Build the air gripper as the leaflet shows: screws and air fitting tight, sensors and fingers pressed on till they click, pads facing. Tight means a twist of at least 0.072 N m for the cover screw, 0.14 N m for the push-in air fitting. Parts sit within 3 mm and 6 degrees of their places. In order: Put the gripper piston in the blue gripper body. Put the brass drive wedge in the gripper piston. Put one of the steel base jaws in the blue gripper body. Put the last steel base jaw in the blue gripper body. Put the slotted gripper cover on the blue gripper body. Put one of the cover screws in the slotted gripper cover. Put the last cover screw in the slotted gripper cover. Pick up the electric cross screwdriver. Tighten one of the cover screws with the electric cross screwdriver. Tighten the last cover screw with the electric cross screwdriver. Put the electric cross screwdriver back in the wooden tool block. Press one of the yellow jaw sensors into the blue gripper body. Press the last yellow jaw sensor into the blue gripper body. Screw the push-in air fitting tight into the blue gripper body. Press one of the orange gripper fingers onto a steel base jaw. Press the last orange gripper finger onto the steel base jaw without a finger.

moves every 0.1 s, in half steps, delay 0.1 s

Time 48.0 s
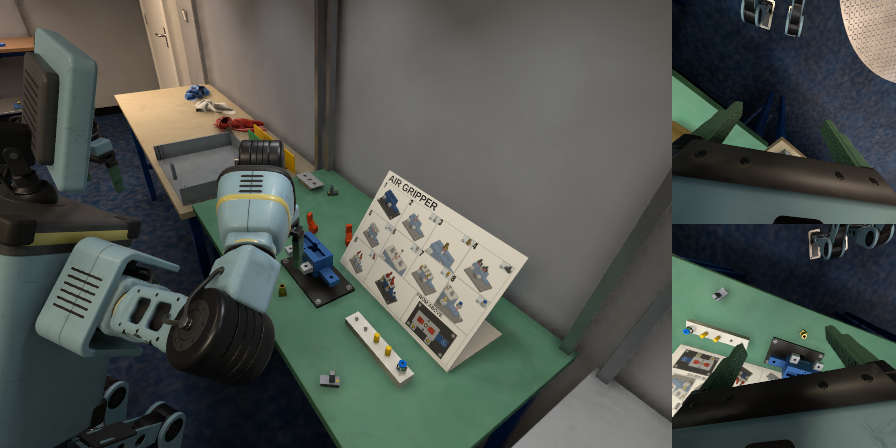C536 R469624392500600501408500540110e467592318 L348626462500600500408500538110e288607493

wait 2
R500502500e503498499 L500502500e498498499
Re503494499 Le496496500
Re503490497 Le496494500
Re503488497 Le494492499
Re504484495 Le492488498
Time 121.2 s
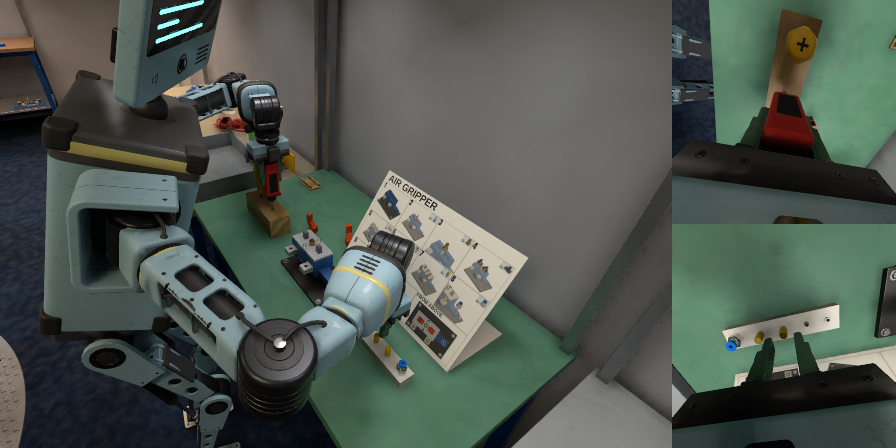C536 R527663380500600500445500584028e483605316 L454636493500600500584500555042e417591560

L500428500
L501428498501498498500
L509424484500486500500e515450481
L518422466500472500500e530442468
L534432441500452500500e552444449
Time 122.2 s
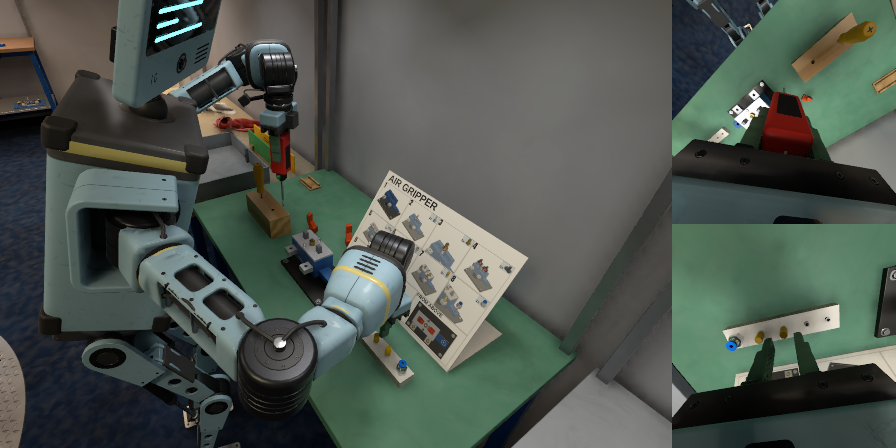C536 R527663379500600500445500584028e483605316 L468606467500600500525500597042e434565538

L556502398498416499500
L554508402501418498500
L546520418501430498500
L537526438499446497500
L524526463498466499500
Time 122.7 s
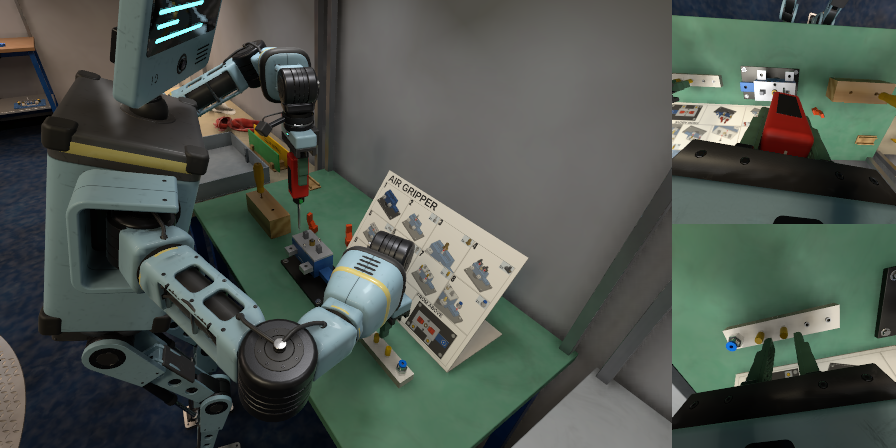C536 R527664379500600500445500584028e483605316 L482609441500600500452500588042e447559510

L510522483498484499500e508504484
L503512497e502500496
L500504500e500500500
Le500500500
hold
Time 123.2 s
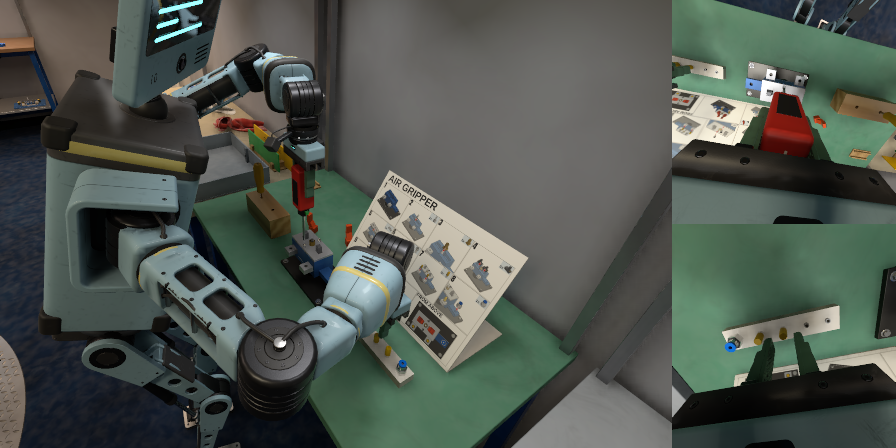C536 R527664380499600500445500584028e483605316 L483613439500600499446501584042e448560507

hold
hold
hold
L502504501
L502512501
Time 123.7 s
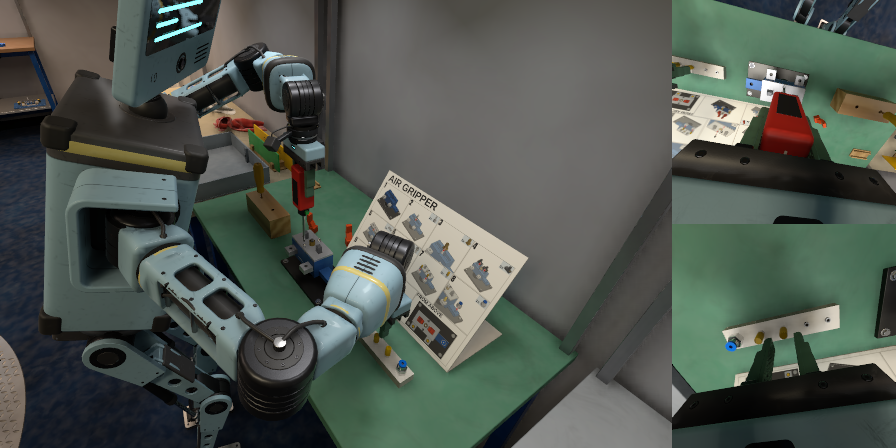C536 R527664380500600500445500584028e483605316 L483613439500600499446501584042e448559507

L502514501
L502512501
L500510500
L500510500
L500510500
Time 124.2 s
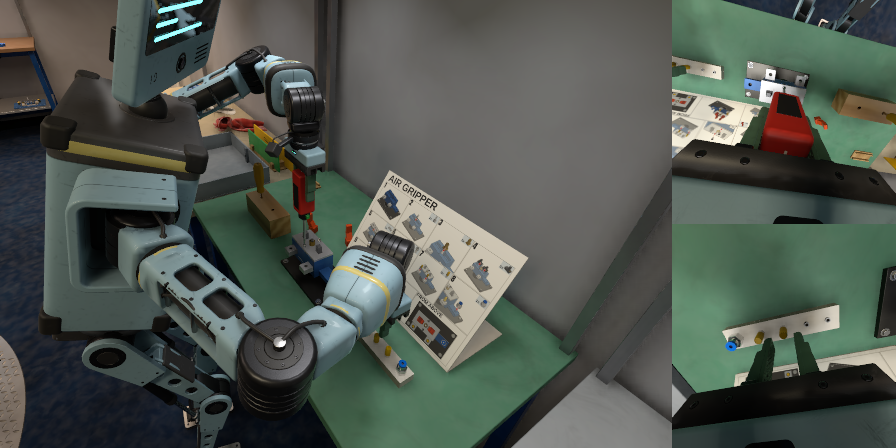C536 R527663380500600500445500584028e483605316 L484616439500600500446500584042e449561508

L500514500
hold
hold
hold
hold
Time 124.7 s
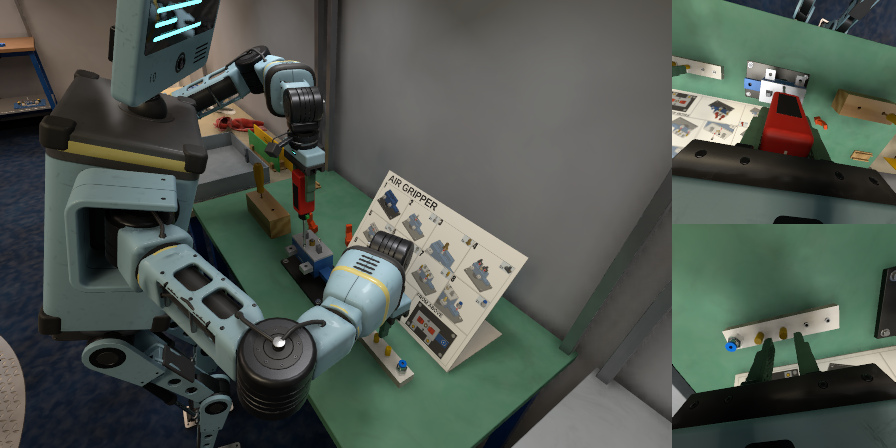C536 R527664380500600500445500584028e483605316 L483616439500600500446500584042e449561508

hold
hold
hold
hold
hold
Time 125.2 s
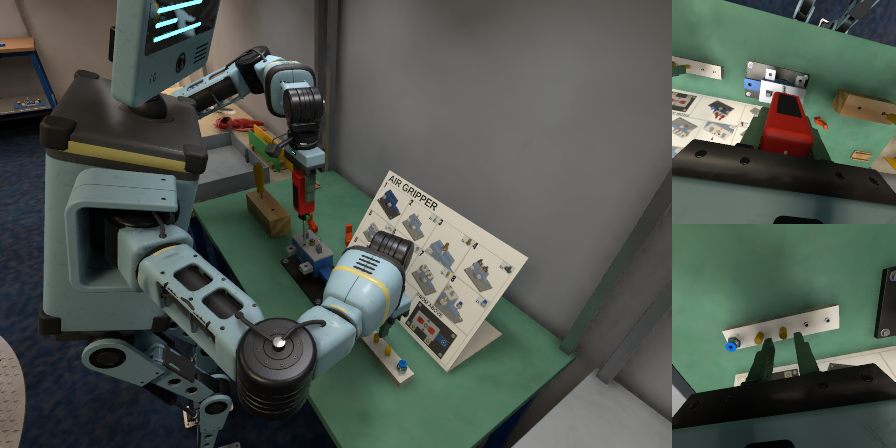C536 R527664380500600500445500584028e483605316 L483616439500600500446500584042e449561508

hold
hold
hold
L503512499
hold
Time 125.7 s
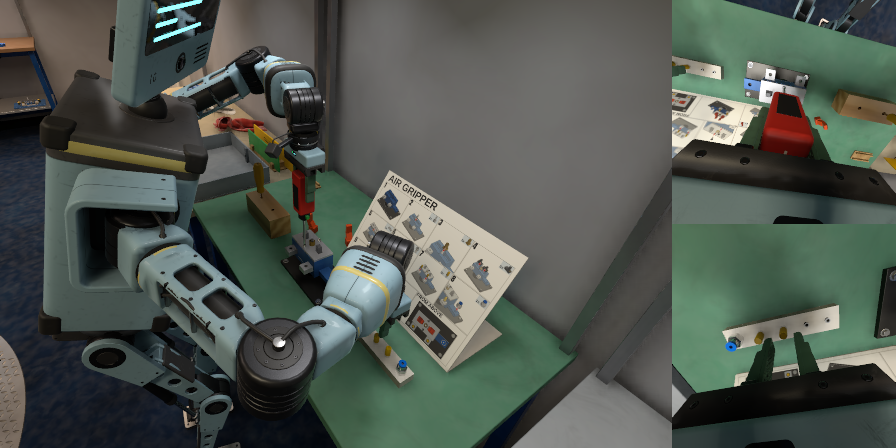C536 R527663380500600500445500584028e483605316 L483616439500600500446500584042e449562508

hold
L500512500
hold
hold
hold
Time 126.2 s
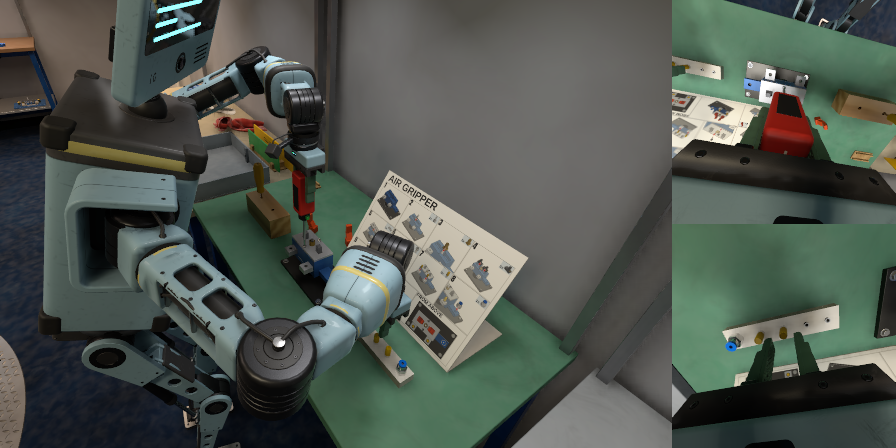C536 R527663380500600500445500584028e483605316 L484617439500600500446500584042e449562508

hold
hold
hold
hold
hold
